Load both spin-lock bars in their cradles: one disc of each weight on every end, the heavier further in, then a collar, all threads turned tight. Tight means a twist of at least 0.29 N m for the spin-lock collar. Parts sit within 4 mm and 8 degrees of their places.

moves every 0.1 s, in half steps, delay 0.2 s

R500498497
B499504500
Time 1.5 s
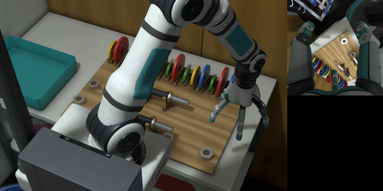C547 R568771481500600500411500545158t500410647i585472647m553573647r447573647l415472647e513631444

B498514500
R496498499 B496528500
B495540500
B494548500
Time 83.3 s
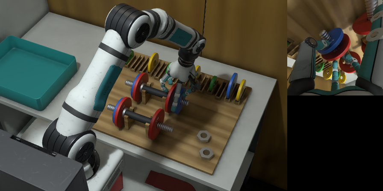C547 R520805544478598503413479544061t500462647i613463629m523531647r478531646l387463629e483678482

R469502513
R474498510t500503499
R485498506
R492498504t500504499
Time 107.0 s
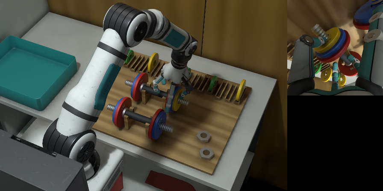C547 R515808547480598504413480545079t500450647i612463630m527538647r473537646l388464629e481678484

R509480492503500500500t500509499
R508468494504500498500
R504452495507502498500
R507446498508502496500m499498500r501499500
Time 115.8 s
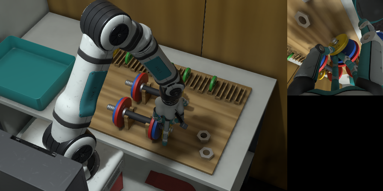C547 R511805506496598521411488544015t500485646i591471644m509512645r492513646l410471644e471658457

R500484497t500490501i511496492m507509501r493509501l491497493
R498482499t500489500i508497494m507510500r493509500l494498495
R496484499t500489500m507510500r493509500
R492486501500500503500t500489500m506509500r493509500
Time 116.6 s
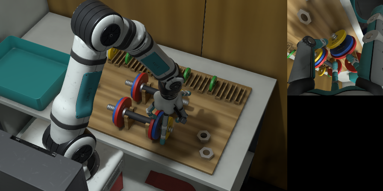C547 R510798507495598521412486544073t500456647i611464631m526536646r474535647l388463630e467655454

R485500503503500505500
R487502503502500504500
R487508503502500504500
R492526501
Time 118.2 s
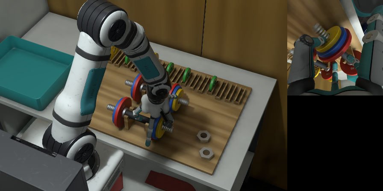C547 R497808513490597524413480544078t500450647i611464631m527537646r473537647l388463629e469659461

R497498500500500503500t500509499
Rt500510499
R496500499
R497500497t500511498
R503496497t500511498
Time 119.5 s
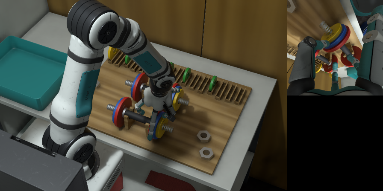C547 R500797512490596524413479545070t500462645i611464631m526536646r473536647l388463629e464655455

R501494550491546514500m493491500r507491500
R499498564487560516500m493491500r507491500
R499498574487568516500m493491500r507491500
R498498578487570516500m493490500r507490500
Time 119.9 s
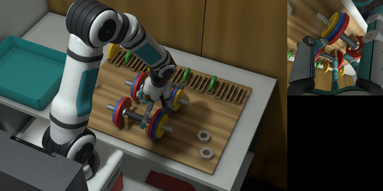C547 R500795519489597523426477563059t500457646i611464631m520528647r480528647l388463629e464655457

R499498577489572514500t500509498i501500499m497496497r503496497l501500501
R498498576490572512500t500501500i502499498m500499499r501499499l499500500
R498498576490572510500t500503500m499498500r501498500
R499498574490572510500t500503501i502499498m499499502
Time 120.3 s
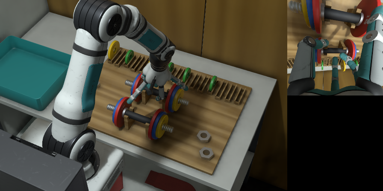C547 R500795538489598518477479595039t500461646i611464631m513518645r487518645l388463629e466660467

R499498574492572509500t500508501m498498501
R499498571494574508500t500510500r501499500
R499498571492574506500t500511500
R499498571495574506500t500511500
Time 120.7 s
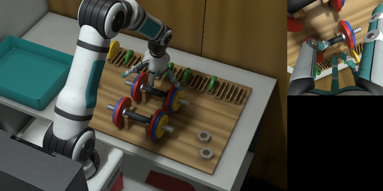C547 R499795555491598516531487594034t500466647i612463630m512517647r488516646l388464630e467666477

R499498571496572505500t500505498m497495498r503496498l499499499
R499498568499572504500t500514492i498501502m491487492r509488493l502500501
R499498568499574504500t500502500i500500499m501500500r500500501l499499499
R499498568500574503500t500502500i500500499m500499500r500499500l499500499
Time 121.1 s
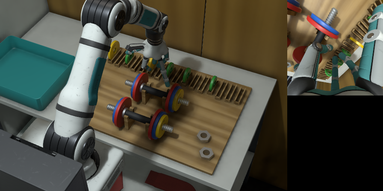C547 R499795569495599515572493569025t500477646i612463630m511515646r489515646l388464630e467672486

R499498568502574504500t500508496i498501502m496495496r504495496l503501503
R497496567505574504500t500498502i502500499m502504502r497504502l499500499
R499498564506574502500t500498501i501500500m501502501r499502501l499500499
R499500561507570503500t500494505i501499499m504507504r496507504l498499498
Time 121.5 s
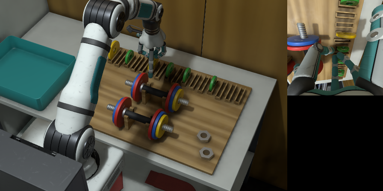C547 R499795587502599515599496514008t500487642i611464630m507508642r493509643l389464631e466680494

R500502554507564503500t500498502l497499497
R500506538509548502500
R498516522507532501500l498500498
R501530511504516501500
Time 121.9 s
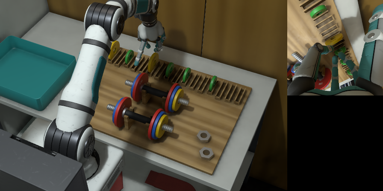C547 R499795599507598517595499469021t500481646i613463629m510514646r489514646l389464631e465689501

R502540507l498499498
R500536503500500500500
R500520500
R500508497l499500499
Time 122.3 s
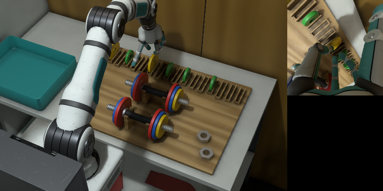C547 R499803603509598518589500455022t500481646i613463629m511515647r489516647l388464630e465694505

R501504496
hold
hold
hold
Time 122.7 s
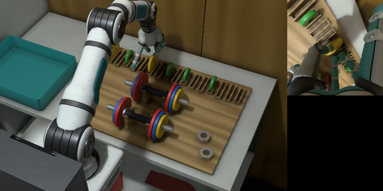C547 R499805603509598518589500455023t500481646i613463629m511515647r489516647l387463629e465696506

hold
hold
R503496497
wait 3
R501510496
R501524496t500502500m499499500r501498500
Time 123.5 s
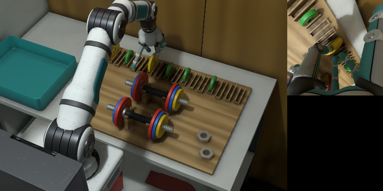C547 R499805603509598518589500455023t500481646i613463629m511515647r489516647l387463629e465696506

R501530496t500505500m497496500r503496500
R501526498r503495500
R501514498t500505500m497496500r503495500
Rt500505500m497496500r504495500
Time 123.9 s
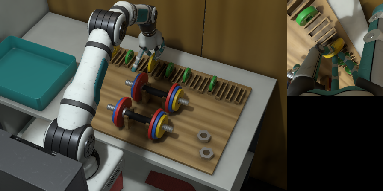C547 R499811603509598518589500455017t500484647i613463629m510513647r490513647l387463629e465698507

Rt500501500m497495500r501499499
Rt500506497m497495497r504495496l501500501
Rt500517489i497501503m491488490r509486490l504501504
Rt500526481i494502505m487481483r514480484l506502505
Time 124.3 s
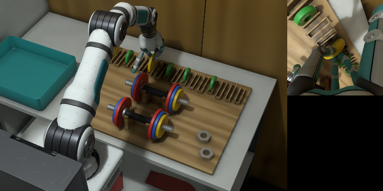C547 R499812603509598518589500455011t500486648i613463629m507510648r492511648l387463629e466699507

R500494497t500528479i493503506m486480482r514479483l507502506
R500482497i494502505l506502505
R500464497i494502505m486480483r514479483l506502505
R498440493i494502505m487480483l506502505
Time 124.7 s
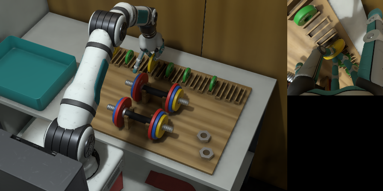C547 R499812603509598518589500455007t500488646i607465634m506509646r494509646l393465634e466699507

R490422487i494502504l506502504
R467422468i497501502r513479483l503501502
R443436446
R429458432i497501502
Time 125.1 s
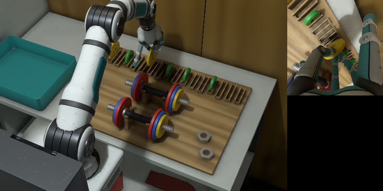C547 R497799601509598519589500455007t500488646i599468640m506509646r494509646l401468641e464692504

R424478425
R421496423
R423506424499500502500
R433524427
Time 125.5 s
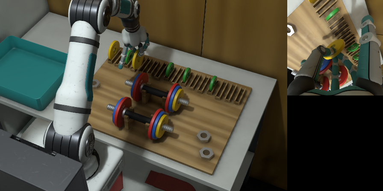C547 R483793589510598519589500455007t500488646i597468642m506509646r494509646l403469642e456676494

R445542432
R467548452
R487542474499500502500m488479483r512479483
R500528487
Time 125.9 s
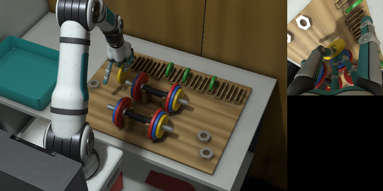C547 R468799574509598519589500455007t500488646i596469642m506509646r494509646l403469642e450669487

R503512493
R501502496
hold
hold
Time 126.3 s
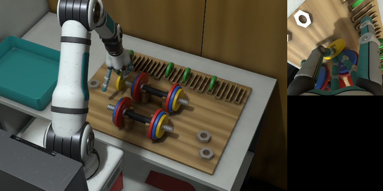C547 R467806570509598518589500455007t500488646i596469642m506509646r494509646l403469642e450671489

hold
R508496494
R515498491
R517498488
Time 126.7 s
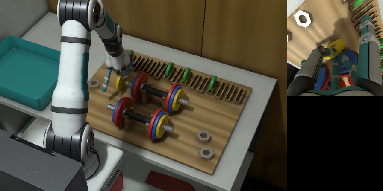C547 R467807570509598518589500455007t500488646i596469642m506509646r494509646l403469642e450671490

R516496490
R515494491500500497500t500527479r511478484
R515494491497500495500
R516496490495500491500
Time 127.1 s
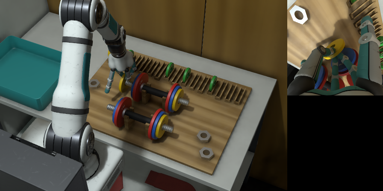C547 R470807569509598518589500455007t500488646i596469642m506509646r494509646l403469642e451671489

R517496488493500487500
R516496490494500488500
R512496492496500489500m489478482
hold
